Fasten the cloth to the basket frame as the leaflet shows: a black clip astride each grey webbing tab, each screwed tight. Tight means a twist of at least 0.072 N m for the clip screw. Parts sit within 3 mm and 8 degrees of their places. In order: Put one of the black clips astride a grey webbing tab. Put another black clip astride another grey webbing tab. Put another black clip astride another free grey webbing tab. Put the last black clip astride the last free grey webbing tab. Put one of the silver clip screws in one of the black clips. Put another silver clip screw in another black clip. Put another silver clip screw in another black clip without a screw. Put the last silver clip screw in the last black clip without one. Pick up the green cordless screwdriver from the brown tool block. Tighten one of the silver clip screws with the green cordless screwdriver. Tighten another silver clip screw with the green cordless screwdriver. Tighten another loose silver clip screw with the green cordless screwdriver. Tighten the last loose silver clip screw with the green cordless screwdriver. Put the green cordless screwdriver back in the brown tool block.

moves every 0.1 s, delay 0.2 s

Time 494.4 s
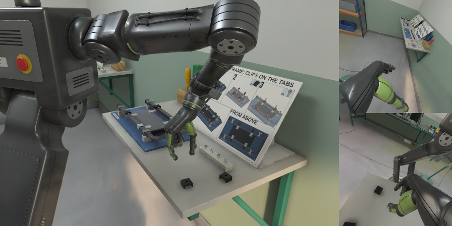C522 R510600408515596475407505464024t515520625i516574625m506543574r490541566l479540559e531507378 L324524545567565536564474427096t515512623i521394624m504394625r487393622l472396602e284543462

R502514482496500501500
R501508493498500500500
hold
hold
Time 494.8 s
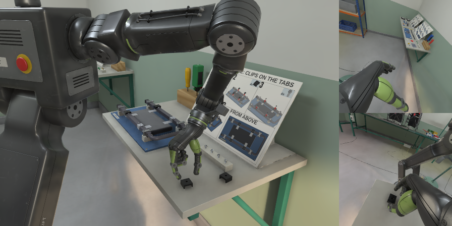C522 R512606399512594468406500465024t515520625i516574625m506543574r490541566l479540559e531507379 L324524545567565536564474427096t515512623i521394624m504394625r487393622l472396602e284543462

hold
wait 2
R500500502
hold
hold
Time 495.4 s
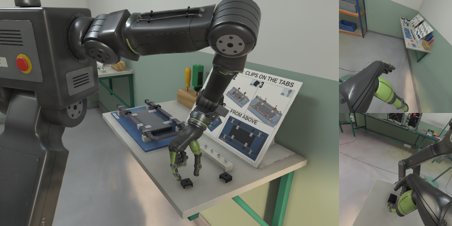C522 R511607399513594468406500465024t515520625i516574625m506543574r490541566l479540559e531507379 L324524545567565536564474427096t515512623i521394624m504394625r487393622l472396602e284543462

R501500501
R499504501500501500500
R498508501501502501500
R498510500
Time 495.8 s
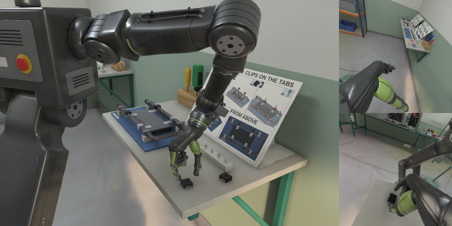C522 R512607400513594468406501465024t515520625i516574625m506543574r490541566l479540559e531508379 L324524545567565536564474427096t515512623i521394624m504394625r487393622l472396602e284543462

R499509500
R500506500
hold
hold
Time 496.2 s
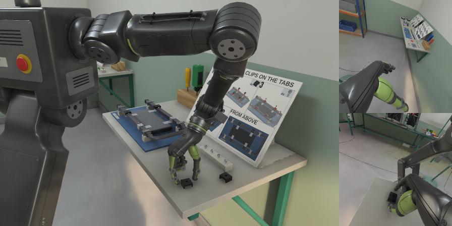C522 R511611400511594469406500466024t515520625i516574625m506543574r490541566l479540559e532510380 L324524545567565536564474427096t515512623i521394624m504394625r487393622l472396602e284543462

hold
R500500501
R499502501500500499500
R499503501
R500502500
R501502500
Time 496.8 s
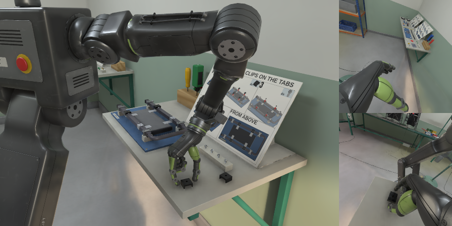C522 R511612400512594469406501466024t515520625i516574625m506543574r490541566l479540559e533511381 L324524545567565536564474427096t515512623i521394624m504394625r487393622l472396602e284543462

R500502500
R500502501
R500500500i499501500
Ri499501500
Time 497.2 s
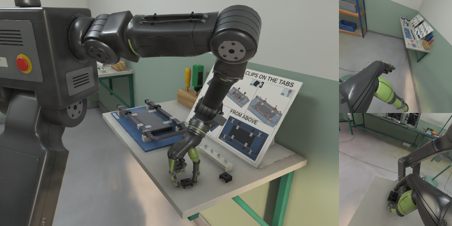C522 R511613400512594469406501466024t515519625i516573625m506543574r490541566l479540559e533511381 L324524545567565536564474427096t515512623i521394624m504394625r487393622l472396602e284543462

hold
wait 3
R501499500t500506500i500496500
R501498500
Rt500505500i500495500
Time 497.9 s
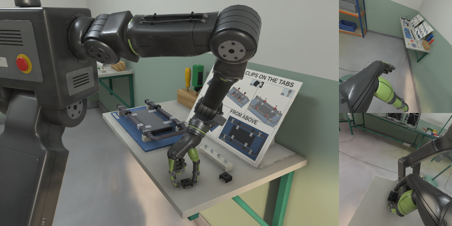C522 R511613400512594469406501466022t515521625i515573625m506543574r490541566l479540559e533511381 L324524545567565536564474427096t515512623i521394624m504394625r487393622l472396602e284543462

Rt500505500i500495500
Rt500504500i500495500
Rt500505500i500495500
Rt500503499i500497499
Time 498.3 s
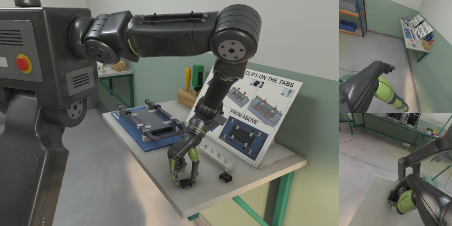C522 R511612399512594469406501466013t515527625i515568626m506543574r490541566l479540559e533511381 L324524545567565536564474427096t515512623i521394624m504394625r487393622l472396602e284543462

Rt500508498i501492498m500500498r500500498l500500499
R500498501t501513496i502487496m500500497r500500497l500500497
R498488503t501514496i502486496m500500497
R495477508t501515496i502486496m500500497r500500497l501500498
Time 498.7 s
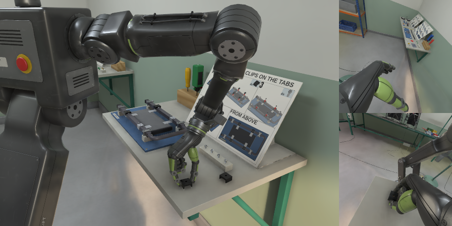C522 R511612400512594469406501466012t515528624i515566625m507543573r490541564l479540558e533511381 L324524545567565536564474427096t515512623i521394624m504394625r487393622l472396602e284543462

R489472520500499500500t501514496m500500497r500500497l501501498
R482473532m500500497l501501498
R478477540500499500500m500500497r500500497l500500498
R477482543499498501500m500500497l500500498
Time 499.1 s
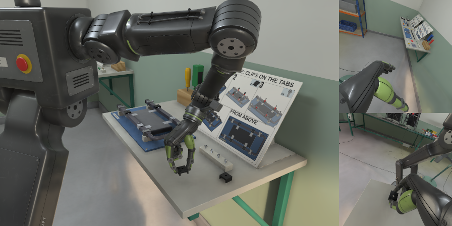C522 R506601407513594469406501465011t515529624i515566625m507543569r490540561l479540555e532509380 L324524545567565536564474427096t515512623i521394624m504394625r487393622l472396602e284543462

R477486544499498501500
R477488544500498500500m500500497r500501497l500501498
R476490545500497500500
R477492546500497500500
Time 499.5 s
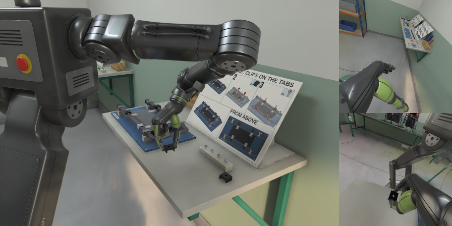C522 R497595423513594469407500463011t515529624i515566625m507543566r490540559l479540553e536517388 L324524545567565536564474427096t515512623i521394624m504394625r487393622l472396602e284543462

R477494546500497500500m500501498r499501499l500501499
R477496546500497500500e499526553
R477498545
R478500546500498500500m500501500r500502499
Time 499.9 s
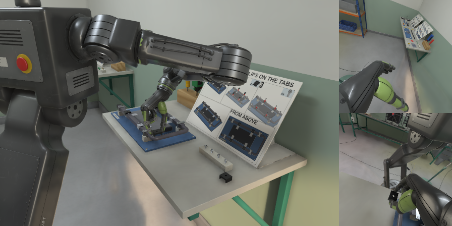C522 R487592443515594469409500458011t515529624i515566625m507544563r490542557l478542551e538532407 L324524545567565536564474427096t515512623i521394624m504394625r487393622l472396602e284543462

R478502546500498501500
R479504545500498501500
R481506543500498500500
R482509539
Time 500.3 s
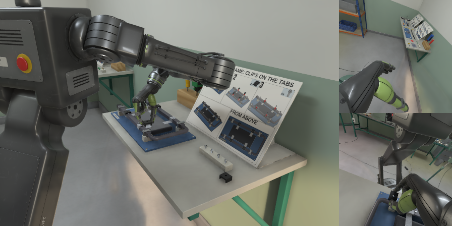C522 R478593463515594469410499456012t515529624i515566625m507545563r490543556l478542551e534541430 L324524545567565536564474427096t515512623i521394624m504394625r487393622l472396602e284543462

R487510529
R492511518
R497507507
hold
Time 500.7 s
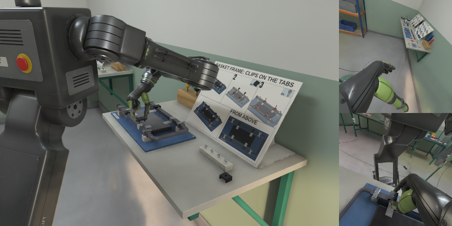C522 R471597479516594468411500455012t515529624i515566625m507545563r490543556l478542551e526547447 L323524546567565536564474427096t515512623i521394624m504394625r487393622l472396602e284543462

R501499499
hold
hold
R500501498503500502500
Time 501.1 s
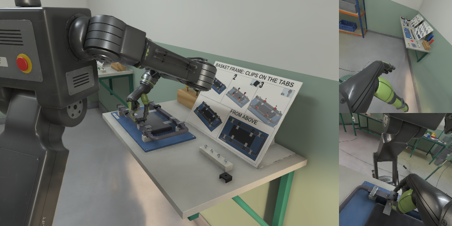C522 R470598480516594469411500455012t515529624i515566625m507545563r490543556l478542551e525548449 L324524545567565536564474427096t515512623i521394624m504394625r487393622l472396602e284543462

R499503497505501504500
R500504496
R500505497
R501506499
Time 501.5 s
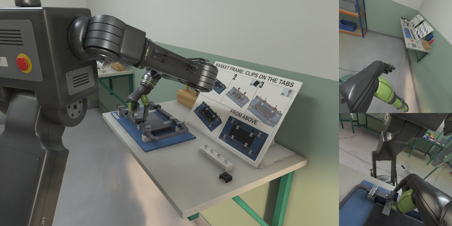C522 R470600479512596473410499455012t515529624i515566625m507545563r490543556l478542551e526548446 L324524545567565536564474427096t515512623i521394624m504394625r487393622l472396602e284543462

R500506499
R500505499
R500504499
R500504499
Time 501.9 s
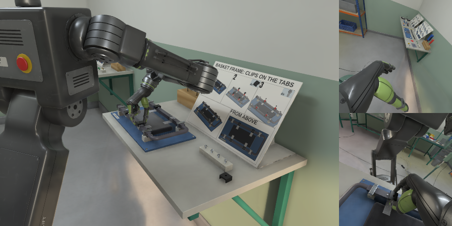C522 R470602479512595473410499455012t515529624i515566625m507545563r490543556l478542551e525550446 L323524546567565536564474427096t515512623i521394624m504394625r487393622l472396602e284543462

R501499499
hold
R500499499
hold
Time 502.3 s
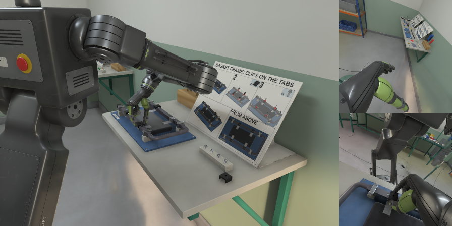C522 R470603479512595473411499455012t515529624i515566625m507545563r490543556l478542551e525550446 L323524545567565536564474427096t515512623i521394624m504394625r487393622l472396602e284543462

hold
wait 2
R500500499500500501500
R500502499499500501500
R499503498
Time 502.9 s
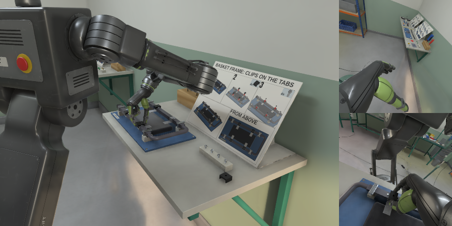C522 R470603479512596473411498455012t515528624i515566625m507545563r490543556l478542551e525550446 L324524545567565536564474427096t515512623i521394624m504394625r487393622l472396602e284543462

R499503498499501500500
R500499499500500500500
hold
hold
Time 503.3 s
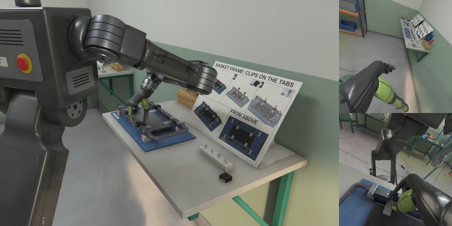C522 R470603479511595471410498456012t515528624i516565625m507545563r490543556l478542551e525550446 L324524545567565536564474427096t515512623i521394624m504394625r487393622l472396602e284543462

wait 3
R500498498
R500496498
R500495499
R500494499
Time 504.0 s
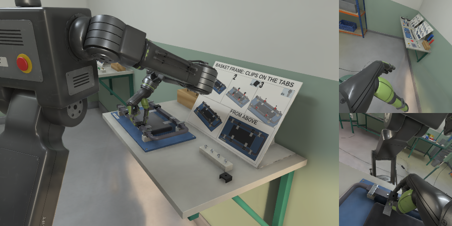C522 R470602479512595472410498455012t515528624i515565625m507545563r490543556l478542551e525550446 L324524545567565536564474427096t515512623i521394624m504394625r487393622l472396602e284543462

Rt503515496
hold
hold
R500499498497501499500
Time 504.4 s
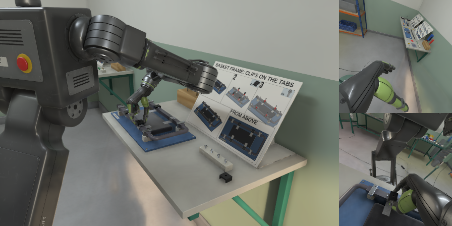C522 R470601479511595472410498455012t515528624i515565625m507545563r490543556l478542551e525549446 L324524545567565536564474427096t515512623i521394624m504394625r487393622l472396602e284543462

R499500497494502497500
R498502497494501497500
R498503498
R501498499502500501500
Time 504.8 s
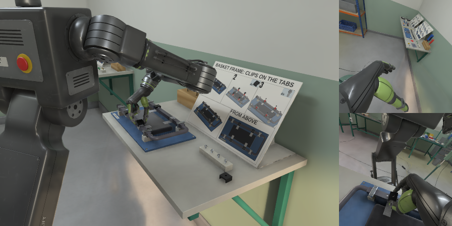C522 R470601479514593467410498457013t515527624i516565625m507545563r490543556l478542551e524550448 L324524546567565536564474427096t515512623i521394624m504394625r487393622l472396602e284543462

hold
hold
hold
hold
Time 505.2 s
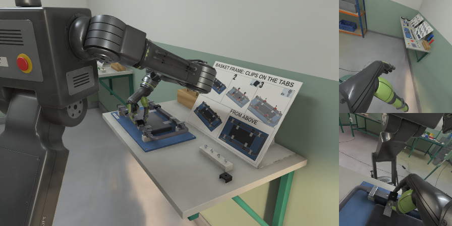C522 R470601479513594468410498457013t516527624i516564625m507545563r490543556l478542551e524550448 L324524545567565536564474427096t515512623i521394624m504394625r487393622l472396602e284543462

hold
hold
R500500498
R500501498
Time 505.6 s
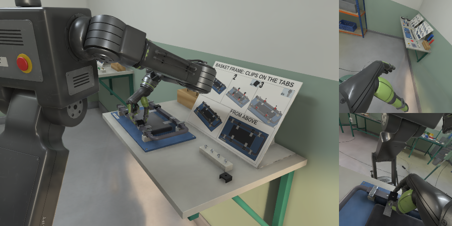C522 R470601479513594467410498457013t516527624i516564625m507545563r490543556l478542551e524550448 L324524546567565536564474427096t515512623i521394624m504394625r487393622l472396602e284543462

hold
hold
hold
R499500498499500500500
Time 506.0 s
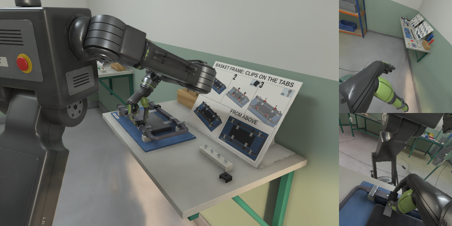C522 R470601479513594467410498457013t516527624i516564625m507545563r490543556l478542551e524550448 L324524546567565536564474427096t515512623i521394624m504394625r487393622l472396602e284543462

R498501498497500498500
R498502498496500497500
R501499499501500501500t501516496i501489497
R501498498
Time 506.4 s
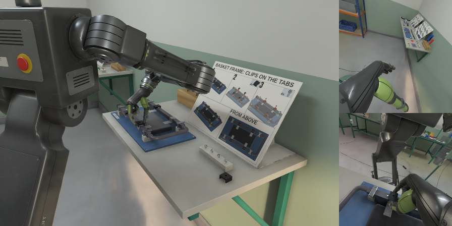C522 R469602479516592464410499457013t516527624i516564625m507545563r490543556l478542551e523550450 L324524546567565536564474427096t515512623i521394624m504394625r487393622l472396602e284543462

hold
hold
hold
hold
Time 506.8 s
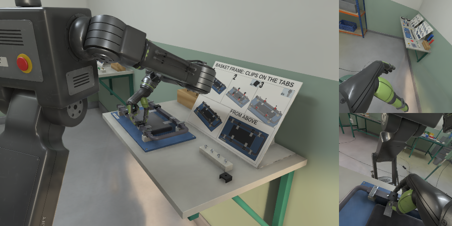C522 R470602479514593466410498457013t515527624i515564625m507545563r490543556l478542551e524550448 L324524545567565536564474427096t515512623i521394624m504394625r487393622l472396602e284543462

hold
hold
hold
R500498499
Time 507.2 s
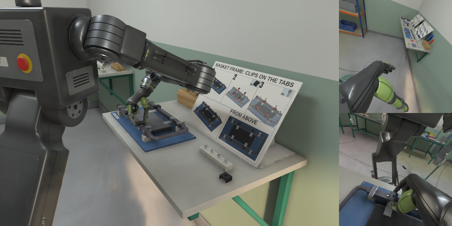C522 R470602479514593466410498457013t515527624i515564625m507545563r490543556l478542551e524550448 L324524546567565536564474427096t515512623i521394624m504394625r487393622l472396602e284543462

hold
hold
hold
R499499498
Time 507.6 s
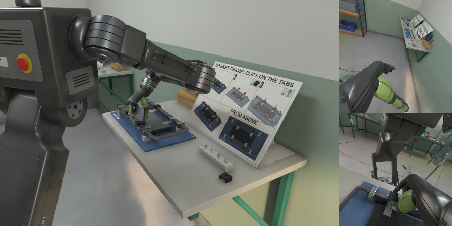C522 R470602479514593466410498457013t515527624i515564625m507545563r490543556l478542551e524550448 L324524545567565536564474427096t515512623i521394624m504394625r487393622l472396602e284543462

R497500498499499499500
R497501498
R500499499500500500500
R500498498
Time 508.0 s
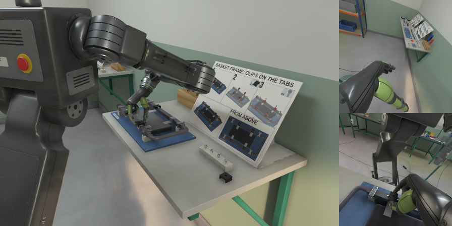C522 R469602479515593466410499456013t515526625i515564625m507545563r490543556l478542551e523550449 L324524546567565536564474427096t515512623i521394624m504394625r487393622l472396602e284543462

hold
R499499498
hold
hold
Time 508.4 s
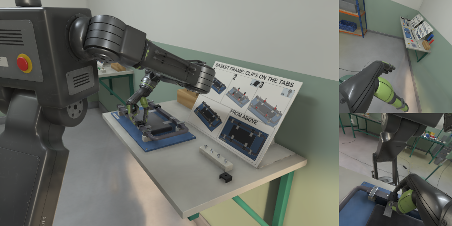C522 R469602479515593466410499456013t515526625i515564625m507545563r490543556l478542551e524550449 L324524545567565536564474427096t515512623i521394624m504394625r487393622l472396602e284543462

R498499498499500500500
hold
R498499498
R498499498500500500500
hold
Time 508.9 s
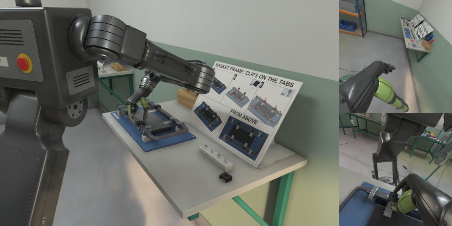C522 R469602479515592465410499456013t515526625i515564625m507545563r490543556l478542551e523550449 L324524546567565536564474427096t515512623i521394624m504394625r487393622l472396602e284543462

hold
R500499499
R501499500
hold
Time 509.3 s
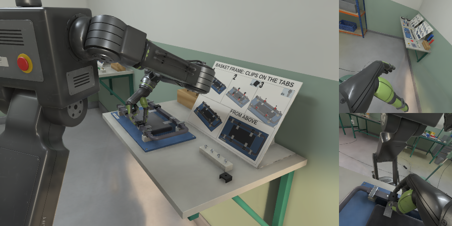C522 R469602479516592465410499456013t515526625i515563625m507545563r490543556l478542551e523550449 L324524545567565536564474427096t515512623i521394624m504394625r487393622l472396602e284543462

R501499499
hold
hold
Rt502517495i502490497
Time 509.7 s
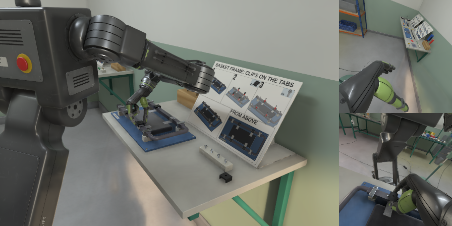C522 R470602479516592465410499456013t515526625i515564625m507545563r490543556l478542551e523550449 L323524545567565536564474427096t515512623i521394624m504394625r487393622l472396602e284543462

R501500499499501500500
R501501499498501499500
hold
R500501498
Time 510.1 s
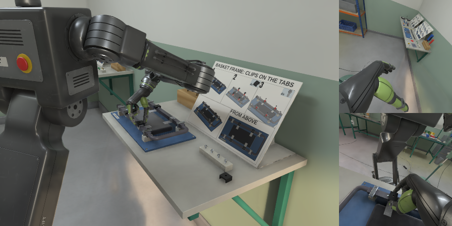C522 R470602479515592464410498457012t515528624i516565625m507545563r490543556l478542551e523550450 L324524545567565536564474427096t515512623i521394624m504394625r487393622l472396602e284543462

R501502498
hold
R500501498
R500501499t501515496i501487496
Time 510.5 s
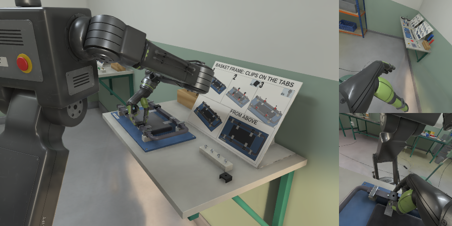C522 R470602479516592463410499457012t515528624i516566625m507545563r490543556l478542551e523551450 L324524545567565536564474427096t515512623i521394624m504394625r487393622l472396602e284543462

R500502499
hold
hold
hold
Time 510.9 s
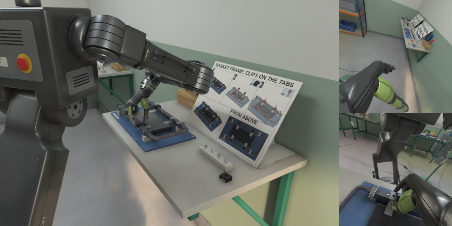C522 R470603479516592463410499457012t515528624i515565625m507545563r490543556l478542551e523551450 L324524545567565536564474427096t515512623i521394624m504394625r487393622l472396602e284543462

Rt501508498i501494498
Rt500501500i500500501
Rt500498500i500502500
Rt500496500i500504500
Rt500493500i500507500m500500502r500499502l500499501
Rt500493500m500499506r500496504l501498505
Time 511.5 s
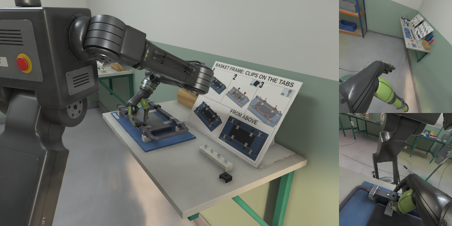C522 R470603479516592463410499457015t515526624i515567625m507545563r490543556l478542551e523551450 L323524545567565536564474427096t515512623i521394624m504394625r487393622l472396602e284543462

R501500499t500496500r500499505l500499503
Rt500499500m500500506r500499503l501499505
Rm499500505r500501504l500499504
Rm499499505
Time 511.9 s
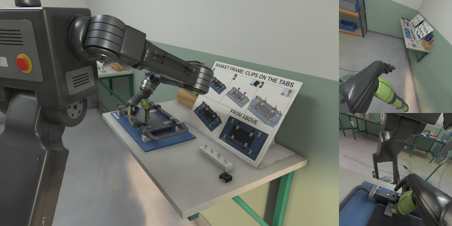C522 R470604479516592463410499457025t515519624i515573625m507544568r490541560l478540555e523551450 L324524545567565536564474427096t515512623i521394624m504394625r487393622l472396602e284543462

Rm500499503r500500503l500499502
Rr500500502
Rl501500501
Rr500499501
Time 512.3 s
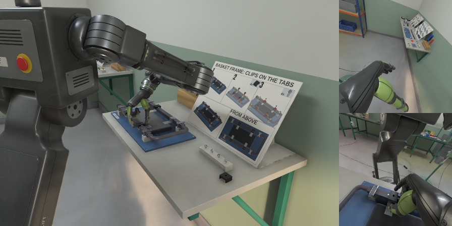C522 R470604479516592463410499457024t515519624i515574626m506543574r490541565l479539559e523551450 L324524545567565536564474427096t515512623i521394624m504394625r487393622l472396602e284543462

Rr500499501
hold
hold
R501499497
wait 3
R505487497503502501500
